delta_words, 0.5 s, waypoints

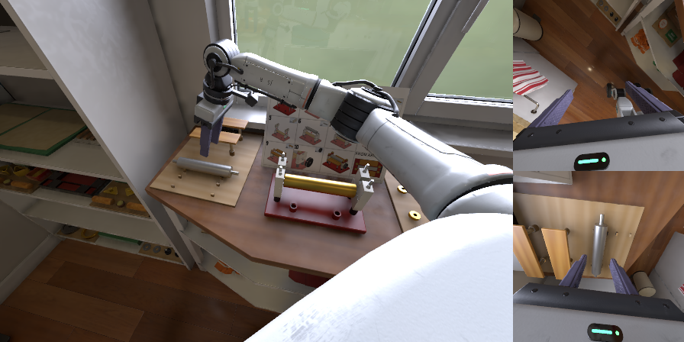R -144 370 480, -28 96 9, -31 0 -95, 56. L -439 300 0, 0 100 0, 80 0 61, 128. Head -30 45. Camera 1363, 0 71 71, 100 0 0

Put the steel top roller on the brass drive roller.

R left 37 down 104 away 11 tipaway 1 ccw 3 tipleft 1 L right 0 tipaway 0 E501500
